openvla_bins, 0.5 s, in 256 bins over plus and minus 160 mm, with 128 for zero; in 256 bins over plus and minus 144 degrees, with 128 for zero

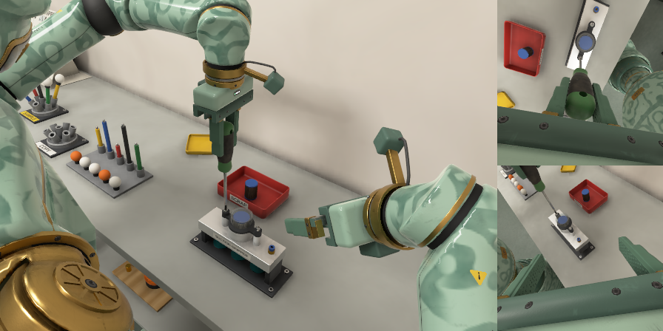R 116 73 512, -31 13 94, 93 -18 33, 110. L -44 -39 647, -4 82 58, -53 47 -71, 32. Base. Camera 614, 5 -82 -57

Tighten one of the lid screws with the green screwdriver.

128 128 128 128 128 128 255 129 128 129 125 172 158 50 128 128 128
